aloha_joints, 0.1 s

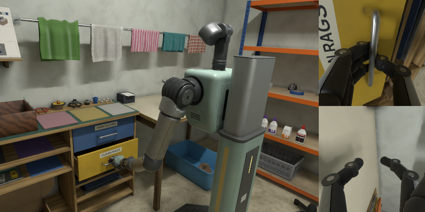R joints 15 14 4 116 -21 -60 28, 699 -284 889, 93 -1 -36, 36 -1 93, 31, tips 0 -25 145, 23 102 129, 0 24 147, -23 103 129. L joints 8 13 -31 60 21 -4 26, 648 230 466, 91 3 -41, -41 0 -91, 0, tips 0 5 143, 23 1 143, 0 -6 147, -23 2 143. Torso joints 573. Base. Camera -523 860 1286, 72 -63 -29, -65 -76 6
[0.131, 0.224, -0.534, 1.049, 0.371, -0.064, 0.456, 0.00, 0.000, 0.005, 0.143, 0.023, 0.001, 0.143, 0.000, -0.006, 0.147, -0.023, 0.002, 0.143, 0.266, 0.238, 0.063, 2.022, -0.373, -1.047, 0.492, 0.25, 0.000, -0.025, 0.145, 0.023, 0.102, 0.129, 0.000, 0.024, 0.147, -0.023, 0.103, 0.129, 0.573, 0.000, 0.000, 0.000]

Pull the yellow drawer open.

[0.112, 0.231, -0.535, 1.074, 0.377, -0.068, 0.453, 0.00, 0.000, -0.013, 0.133, 0.023, 0.006, 0.141, 0.000, 0.008, 0.140, -0.023, 0.006, 0.141, 0.265, 0.237, 0.064, 2.023, -0.374, -1.047, 0.492, 0.25, 0.000, -0.026, 0.145, 0.023, 0.102, 0.129, 0.000, 0.024, 0.147, -0.023, 0.103, 0.129, 0.573, 0.000, 0.000, 0.000]
